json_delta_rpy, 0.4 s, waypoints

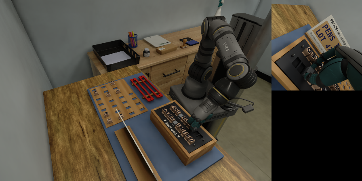R 322 347 102, 9 -13 -99, 97 24 6, 0, tips 20 27 104, 18 52 105, 5 28 69. Base. Camera 601 609 550, -19 -73 -65, -96 27 -1

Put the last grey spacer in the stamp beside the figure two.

{"arm": {"position": {"x": 1.2, "y": -1.9, "z": -7.0}, "rotation": {"roll": 6.8, "pitch": 5.8, "yaw": 0.3}, "thumb": {"thumb_x": 0.3, "thumb_y": 4.6, "thumb_z": -1.3}, "index": {"index_x": -1.2, "index_y": -4.5, "index_z": -2.1}, "middle": {"middle_x": 0.0, "middle_y": 0.1, "middle_z": 0.0}}}
